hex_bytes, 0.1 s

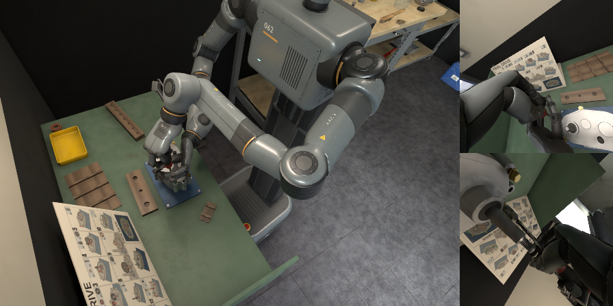R -143 752 431, -87 0 -49, 49 15 -86, 3, tips 17 37 124, 24 56 125, 6 57 124, -13 57 121. L -128 681 454, 8 99 9, 55 -12 83, 9, tips 20 -34 123, 24 -51 124, 6 -68 126, -14 -43 58. Base. Camera 1807, 8 82 57, 99 -10 0

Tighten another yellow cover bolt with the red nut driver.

800800800800800800F8E800800800800800800800800800800800800800800800800800800FFF800800800800800800800800800800800800800800800
